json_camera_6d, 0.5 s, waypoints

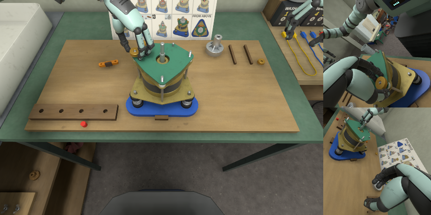R 302 -151 330, 0 48 87, -81 -51 28, 33, tips 12 17 104, 20 62 105, 5 62 105. L -63 -136 369, 0 49 87, -86 -45 25, 27, tips 14 -19 104, 21 -58 106, 5 -59 106. Base. Head 0 46. Camera 1239, 0 -49 -87
{"right": {"position": [0.302, -0.151, 0.330], "rotation": [-0.585, 0.710, -0.393, -0.811, -0.512, 0.283], "gripper": 0.033, "thumb": [0.012, 0.017, 0.104], "index": [0.020, 0.062, 0.105], "middle": [0.005, 0.062, 0.105]}, "left": {"position": [-0.063, -0.136, 0.369], "rotation": [-0.513, 0.747, -0.423, -0.858, -0.447, 0.252], "gripper": 0.027, "thumb": [0.014, -0.019, 0.104], "index": [0.021, -0.058, 0.106], "middle": [0.005, -0.059, 0.106]}, "base": [0.000, 0.000, 0.000], "head": [0.000, 0.799]}

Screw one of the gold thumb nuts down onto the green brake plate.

{"right": {"position": [0.302, -0.150, 0.330], "rotation": [-0.585, 0.710, -0.392, -0.811, -0.512, 0.283], "gripper": 0.033, "thumb": [0.012, 0.016, 0.105], "index": [0.020, 0.062, 0.105], "middle": [0.005, 0.062, 0.105]}, "left": {"position": [-0.064, -0.134, 0.369], "rotation": [0.445, 0.781, -0.437, -0.896, 0.384, -0.226], "gripper": 0.027, "thumb": [0.013, -0.019, 0.104], "index": [0.020, -0.061, 0.105], "middle": [0.006, -0.059, 0.105]}, "base": [0.000, 0.000, 0.001], "head": [0.000, 0.799]}
